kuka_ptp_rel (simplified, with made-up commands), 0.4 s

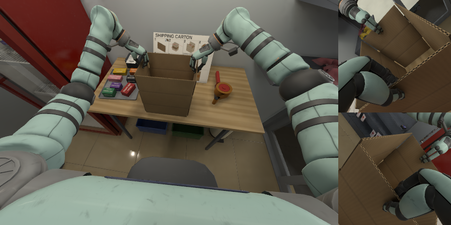R joints 76 37 -51 64 136 -97 -27, 545 -78 273, 0 0 -100, -11 99 0, 0, tips 14 34 104, 17 44 105, 5 42 105. L joints 60 31 -11 67 120 -127 -10, 558 185 272, 0 -1 -100, -10 100 -1, 0, tips 12 -35 104, 17 -44 104, 5 -46 106. Torso joints 360. Base. Camera 82 8 617, 53 5 -85, 9 -100 0

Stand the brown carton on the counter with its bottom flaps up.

R: PTP_REL {A1 -1.42, A2 0.03, A3 -0.09, A4 0.86, A5 -2.45, A6 2.50, A7 0.46}
L: PTP_REL {A1 0.17, A2 -0.96, A3 -0.11, A4 -2.77, A5 -0.44, A6 -0.32, A7 -3.09}
L: SET_thumb({thumb_x 1.6, thumb_y 0.5, thumb_z 0.3})
